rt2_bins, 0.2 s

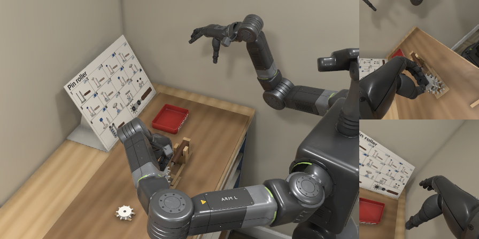R 597 -182 332, 38 -1 -92, 92 0 38, 96, tips 15 -12 123, 21 106 124, 4 106 125, -13 107 122, -28 104 102. L 456 231 158, 0 1 -100, -10 99 1, 19, tips 14 -30 124, 24 -65 125, 6 -63 125, -10 -40 60, -21 -39 54. Base. Camera -148 914 1100, 47 -61 -64, -78 -62 1

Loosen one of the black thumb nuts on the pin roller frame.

0 128 128 128 128 128 128 0 128 128 128 128 128 128 128 128 128 128 128 128 128 128 128 128 128 128 128 128 196 244 128 128 128 128 128 128 128 128 128 128 128 128 127 128 127 128 128 128
